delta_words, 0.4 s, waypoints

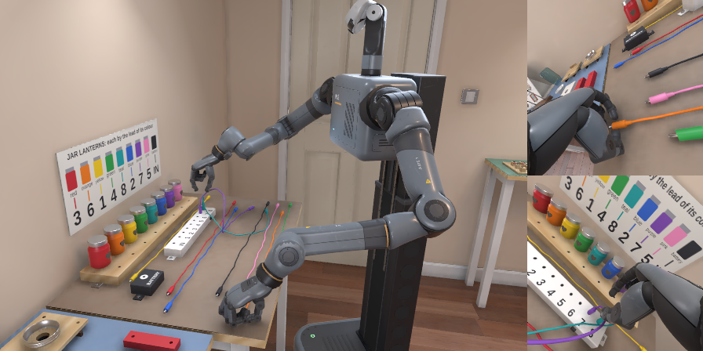R -229 483 1322, -7 100 1, -100 -7 2, 13, tips 24 26 124, 25 66 125, 6 44 75, -13 40 66. L -47 616 739, -1 100 0, 98 1 19, 8, tips 17 -29 108, 25 -63 109, 6 -44 75, -13 -40 67. Base. Camera 617, 0 31 95, 100 -1 0

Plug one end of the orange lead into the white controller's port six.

R right 0 open 1t500501500i500500500m500500500r500500500 L right 1 down 5 open 1i500500500m500500499r500500500 B500500500
